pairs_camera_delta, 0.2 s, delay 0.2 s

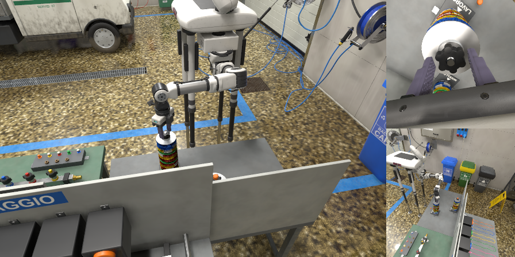R -133 19 1144, 2 76 65, 50 -57 65, 51. Base. Camera 1079, -2 -76 -65

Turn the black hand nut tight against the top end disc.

position x=+0 y=+1 z=+1 rotation rx=+0.0 ry=+0.4 rz=+0.3 grip=-21 | base forward=+0 left=+0 turn_left=+0.0
